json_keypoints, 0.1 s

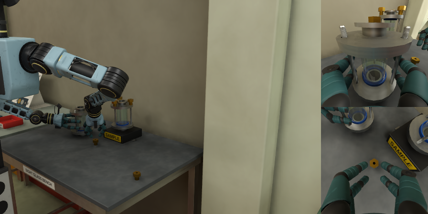R 376 -180 79, 37 35 -86, 71 -70 2, 27, tips 19 -22 131, 19 22 131, -19 21 131, -19 -21 131. L 469 22 74, 62 -76 -17, -78 -63 0, 84, tips 19 50 132, 19 -51 132, -19 -51 132, -19 50 132. Base. Camera -738 -1191 617, 84 48 -27, 50 -87 0
{"right": {"points": [331.2, -221.6, 182.4, 359.1, -163.2, 78.6, 392.4, -196.2, 79.6], "thumb": [19.0, -21.6, 130.7], "index": [18.6, 21.5, 130.6], "middle": [-18.6, 21.4, 130.8], "ring": [-18.6, -21.3, 131.2]}, "left": {"points": [394.7, 113.5, 94.8, 428.8, -11.2, 74.1, 509.8, 54.8, 74.1], "thumb": [18.5, 49.5, 131.5], "index": [18.6, -51.1, 131.7], "middle": [-18.6, -51.1, 132.1], "ring": [-18.6, 49.8, 132.0]}, "base": [0.0, 0.0, 0.000]}

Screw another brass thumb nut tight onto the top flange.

{"right": {"points": [363.6, -191.5, 184.4, 371.6, -151.2, 69.2, 405.0, -184.0, 69.6], "thumb": [19.1, -22.5, 130.6], "index": [18.6, 22.0, 130.6], "ring": [-18.6, -21.5, 131.2]}, "left": {"points": [394.7, 113.6, 95.1, 434.4, -6.4, 74.3, 503.8, 49.9, 74.1], "thumb": [18.5, 28.4, 132.2], "index": [18.6, -20.6, 130.5], "middle": [-18.6, -21.4, 130.9], "ring": [-18.6, 23.9, 131.2]}, "base": [-0.1, 0.0, 0.000]}
